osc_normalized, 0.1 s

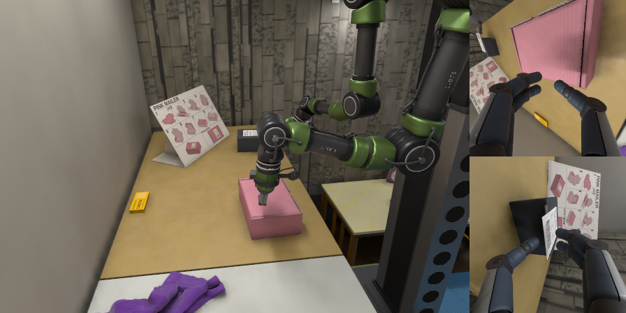R 366 -544 80, 96 -14 -26, 26 -3 97, 25, tips 0 -22 145, 12 20 147, -12 21 147. L 517 95 154, -1 -64 -76, 18 75 -64, 19, tips 0 19 146, 12 -18 147, -12 -18 146. Base. Camera 665 873 643, -9 -90 -43, -99 11 -4

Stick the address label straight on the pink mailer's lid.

[0.000, 0.000, 0.000, 0.000, 0.000, 0.000, 0.59, 0.000, 0.000, 0.000, 0.000, 0.000, 0.000, 0.000, 0.000, 0.000, 0.000, 0.000, 0.000, 0.000, 0.000, 0.000, 0.69, 0.000, 0.000, 0.000, 0.000, 0.000, 0.000, 0.000, 0.000, 0.000, 0.000, 0.000, 0.000]
